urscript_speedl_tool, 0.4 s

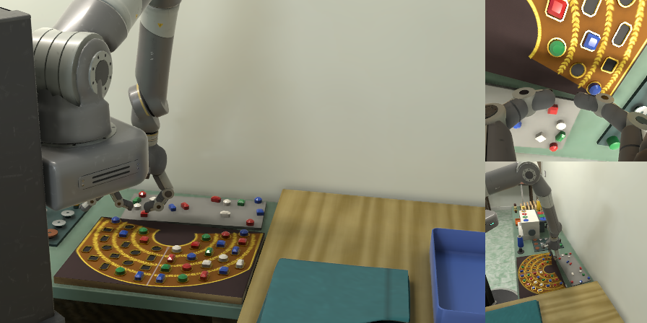R -236 834 1754, -13 99 3, -98 -12 -14, 23, tips 0 -26 161, 30 124 157, 0 20 161, -30 125 157. Base. Camera 892, 1 37 93, 100 -2 0

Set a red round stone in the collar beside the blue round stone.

speedl(in_tool([-0.226, -0.024, 0.003, -0.07, -0.02, -1.05]), a=5)
rq_move(222)
set_thumb([0.000, 0.000, 0.000])
set_index([0.000, 0.000, 0.000])
set_middle([0.000, 0.000, 0.000])
set_ring([0.000, 0.000, 0.000])
set_base([0.000, 0.000, 0.000])
